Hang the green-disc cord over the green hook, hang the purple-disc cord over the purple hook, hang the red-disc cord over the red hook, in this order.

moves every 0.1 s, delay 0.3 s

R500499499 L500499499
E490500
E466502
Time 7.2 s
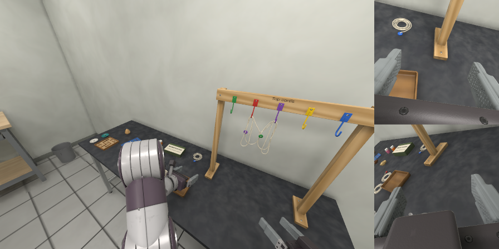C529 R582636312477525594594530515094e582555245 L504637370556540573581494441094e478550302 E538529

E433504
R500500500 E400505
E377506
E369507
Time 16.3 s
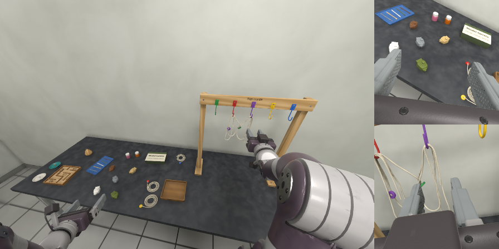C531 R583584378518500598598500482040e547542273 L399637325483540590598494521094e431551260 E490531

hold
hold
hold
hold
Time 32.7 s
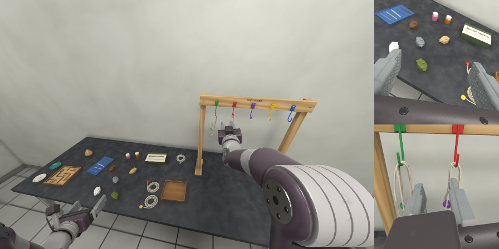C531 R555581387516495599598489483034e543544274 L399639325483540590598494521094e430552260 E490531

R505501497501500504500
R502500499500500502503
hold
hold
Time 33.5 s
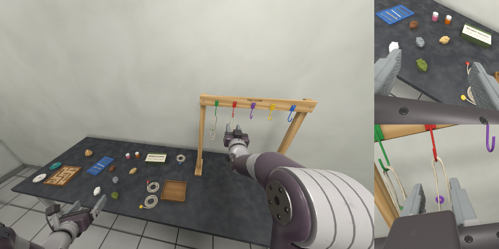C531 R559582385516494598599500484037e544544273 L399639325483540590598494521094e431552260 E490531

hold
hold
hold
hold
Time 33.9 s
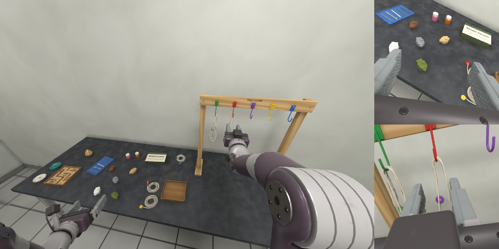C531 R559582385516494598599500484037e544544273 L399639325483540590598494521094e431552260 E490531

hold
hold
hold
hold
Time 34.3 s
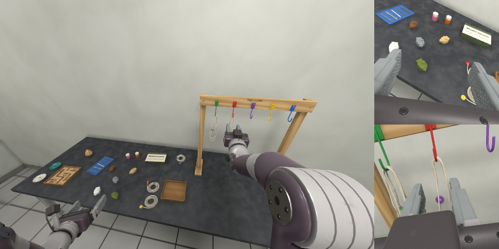C531 R559582385516494598599500484037e544544273 L399639325483540590598494521094e431552260 E490531

hold
hold
hold
hold
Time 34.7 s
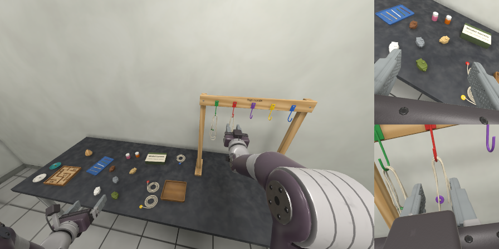C531 R559582385516494598599500484037e544544273 L399639325483540590598494521094e431552260 E490531

hold
hold
hold
hold
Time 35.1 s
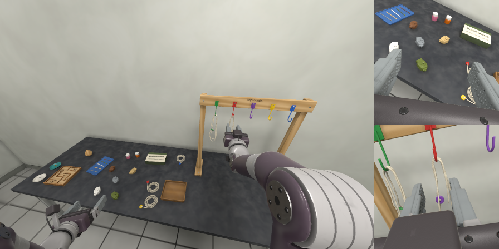C531 R559582385516494598599500484037e544544273 L399639325483540590598494521094e431552260 E490531

hold
hold
hold
hold
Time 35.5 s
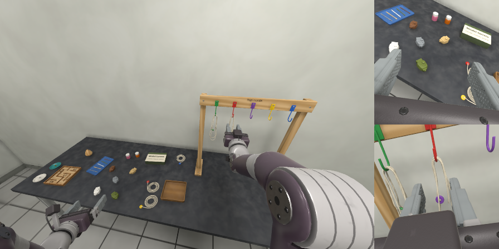C531 R559582385516494598599500484037e544544273 L399639325483540590598494521094e431552260 E490531

hold
hold
R500498506504500499493
R500497513508500498485e502502525
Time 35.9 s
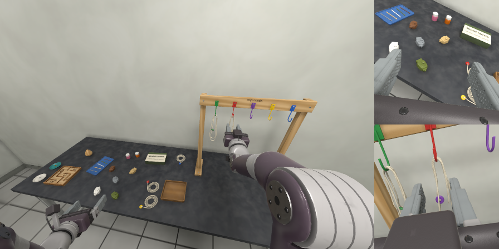C531 R559582385516494598599500484037e544544273 L399639325483540590598494521094e431552260 E490531

R500497522510500498500
R500497527511500498500
R502498527
R503498523503500500500
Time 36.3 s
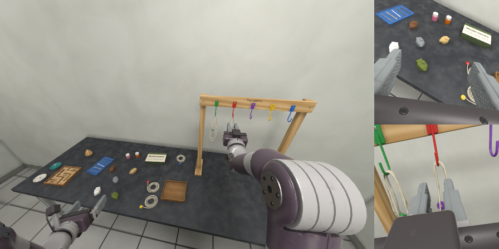C531 R559581390516484597599500483022e545546282 L399640325483540590598494521094e430552261 E490531

R503498519
R503498515501500500488
R504499508
R504499502500500500490
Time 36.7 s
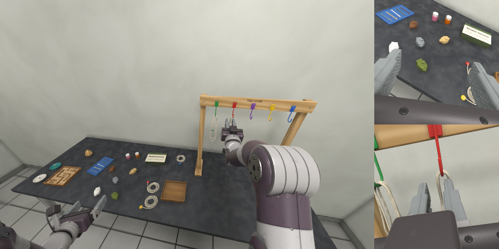C531 R559581401516478596599500483022e545549293 L399640325483540590598494521094e430552260 E490531

R504499499
R503499498
hold
hold
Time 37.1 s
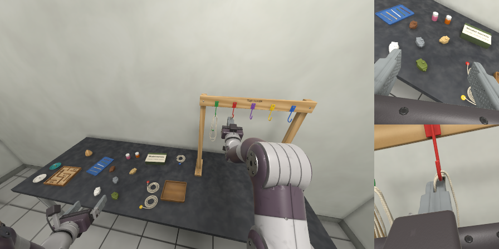C531 R561581403516477596599500483002e546550295 L399640325483540590598494521094e430552260 E490531

hold
hold
hold
hold
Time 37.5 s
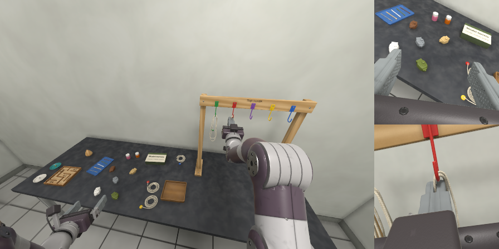C531 R561581403516478596599500483002e546550295 L399640325483540590598494521094e430552260 E490531

R500499498
hold
R500499499
hold
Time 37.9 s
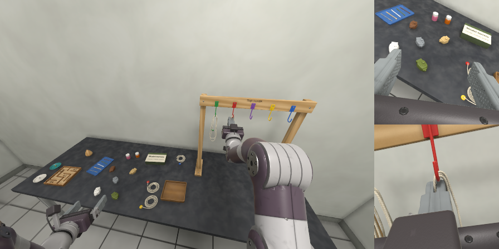C531 R561581403516478596599500483002e546550294 L399640325483540590598494521094e430552260 E490531

hold
R500499499500500501500
R499497499500499504500
R497496499500499507500
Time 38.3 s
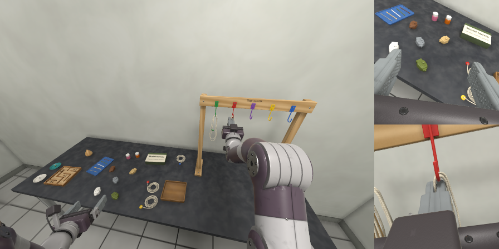C531 R561581403516478596599500483002e546550294 L399640325483540590598494521094e430552260 E490531

R494494499500498512500
R493492499499497516500
R494491499499497518500
R495489498499497518500
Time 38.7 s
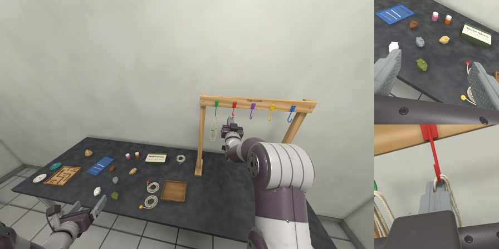C531 R560579403517479596598510485002e545549293 L399640325483540590598494521094e430552260 E490531

R497488497498498518500
R498487496497498518500
R499486496497498519500
R499486496497499519500
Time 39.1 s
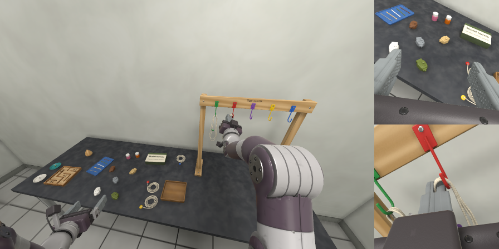C531 R558575402518487598592539489002e544547288 L399640325483540590598494521094e430552260 E490531

R499487496497499519500
R500486496498499518500
R502487495499499518500
R505489493500499519500
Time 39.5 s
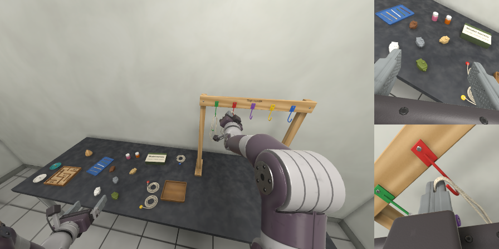C531 R557570401518495598580559489002e544544282 L399640325483540590598494521094e430552261 E490531

R507491491501499519500
R509493487502500518500
R507495476503501518500
R508498467503501518500
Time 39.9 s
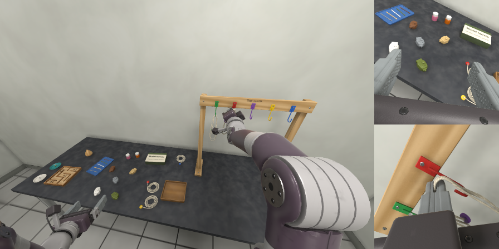C531 R559566399517500599561579490002e544543277 L399640325483540590598494521094e430552261 E490531

R520500467503500518500
R534500473503500517500
R544501482502501513500
R546501491501501508500
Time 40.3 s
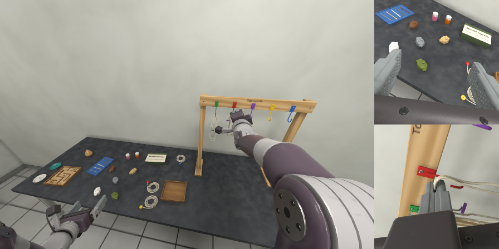C531 R563564387516500599538592494002e543542266 L399640325483540590598494521094e430552261 E490531

R538501496
R527500498
R514499498
R505499499
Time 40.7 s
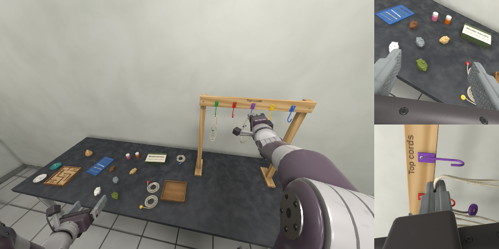C531 R581565382516501599525597495002e543542266 L399640325483540590598494521094e430552261 E490531

hold
hold
hold
hold
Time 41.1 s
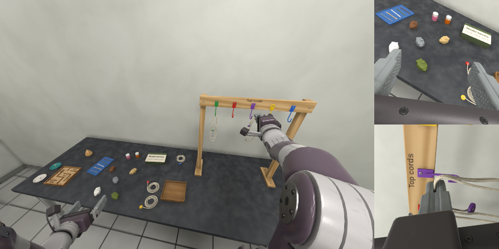C531 R584565382517500599526597495002e544541268 L399640325483540590598494521094e430552261 E490531

hold
R500500500
hold
hold
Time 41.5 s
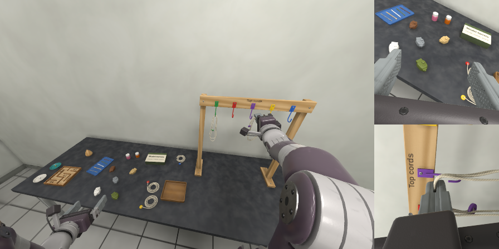C531 R584565382516500599526597495002e544541268 L399640325483540590598494521094e430552261 E490531

hold
hold
hold
hold
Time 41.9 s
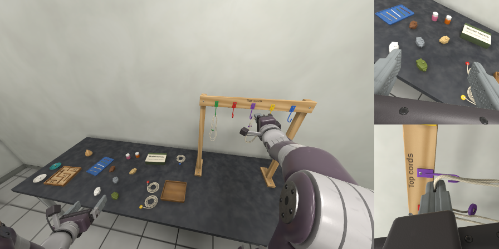C531 R583565382516500599526597495002e544541268 L399640325483540590598494521094e430552261 E490531

hold
hold
hold
hold
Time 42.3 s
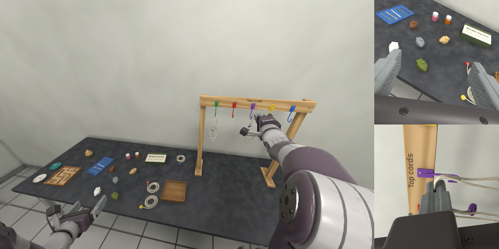C531 R584565382516500599526597495002e544541268 L399640325483540590598494521094e430552261 E490531

hold
hold
hold
hold
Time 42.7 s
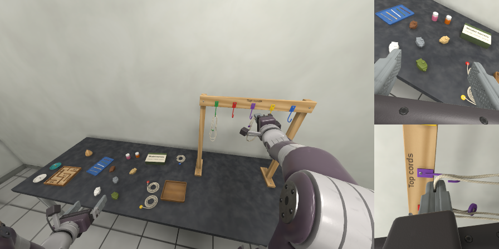C531 R584565382516500599526597495002e544541268 L399640325483540590598494521094e430552261 E490531

hold
hold
hold
hold
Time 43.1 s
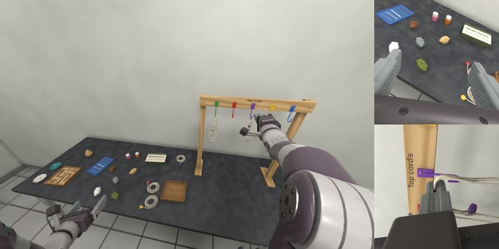C531 R584565382516500599526597495002e544541268 L399640325483540590598494521094e430552261 E490531

hold
hold
hold
hold
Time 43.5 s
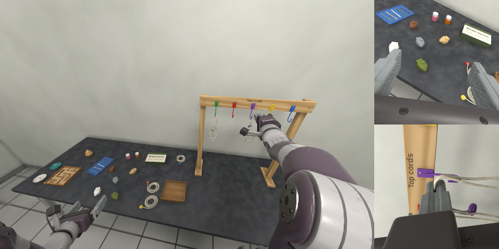C531 R584565382516500599526597495002e544541268 L399640325483540590598494521094e430552261 E490531

hold
hold
hold
hold
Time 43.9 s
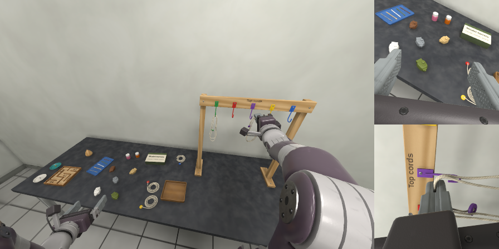C531 R584565382516500599526597495002e544541268 L399640325483540590598494521094e430552261 E490531

hold
hold
hold
hold
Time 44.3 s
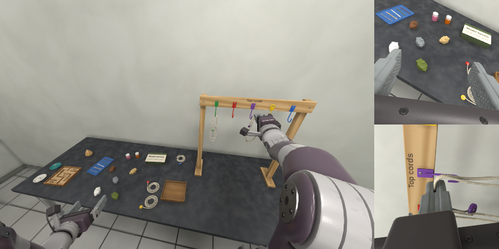C531 R584565382516500599526597495002e544541268 L399640325483540590598494521094e430552261 E490531

hold
hold
hold
hold
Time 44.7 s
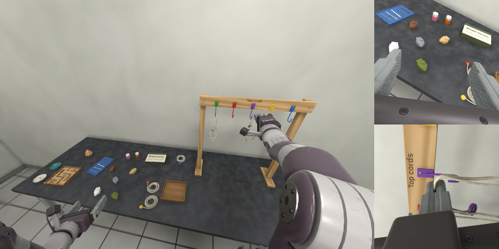C531 R584565382516500599526597495002e544541268 L399640325483540590598494521094e430552261 E490531

hold
hold
hold
hold
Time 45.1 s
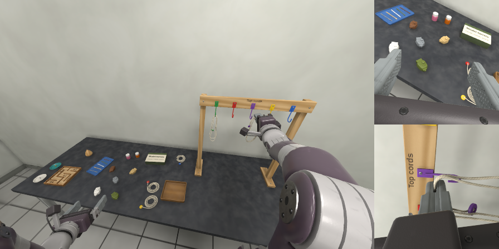C531 R584565382516500599526597495002e544541268 L399640325483540590598494521094e430552261 E490531

hold
hold
hold
hold
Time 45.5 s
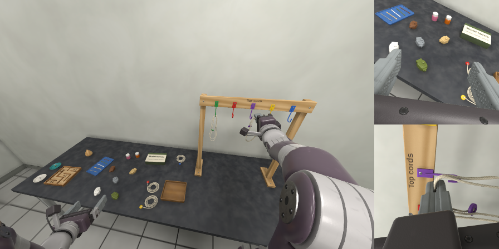C531 R584565382516500599526597495002e544541268 L399640325483540590598494521094e430552261 E490531

hold
R502499510501500503500
R503500520501500506500
R504500526501501506500
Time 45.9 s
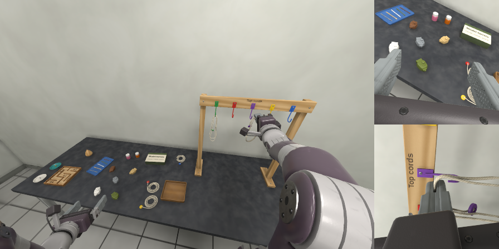C531 R584565382516500599526597495002e544541268 L399640325483540590598494521094e430552261 E490531

R504500526501501505500
R502500523501500502500
R498500518500500498500
R491501511500500494500
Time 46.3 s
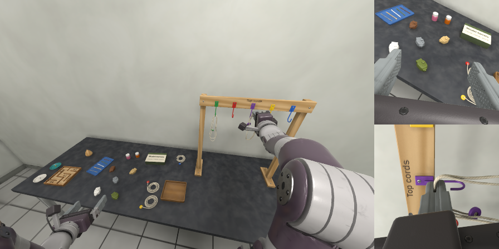C531 R585565392517501598518598496002e547542276 L399640325483540590598494521094e430552261 E490531

R485502505499499492500
R484504503498499490500
R488506504497499487500
R494510504497500485500
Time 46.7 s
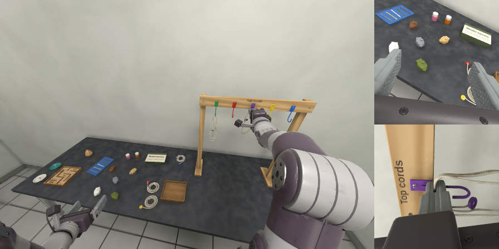C531 R582566397517500599524597496002e548543280 L399640325483540590598494521094e430552261 E490531

R498512502497500484500
R500512500497500483500e502500505
R501511499497499482500e502500505
R501510499497499483500e502501504
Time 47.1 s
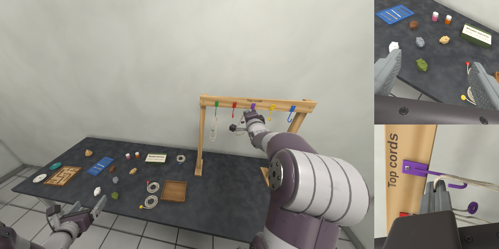C531 R579570399517501599544589492002e548544281 L399640325483540590598494521094e430552261 E490531

R501510499497500483500e502502504
R501509499498500484500e502502503
R501508498498500486500e502502503
R502506498498500490500e501501502
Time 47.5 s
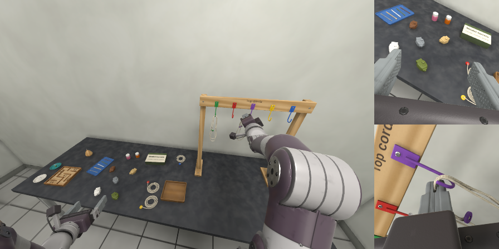C531 R579575399517500599566575489002e549545283 L399640325483540590598494521094e429553261 E490531

R502503499499500493500e501501501
R501502499499500496500
R500500499
hold
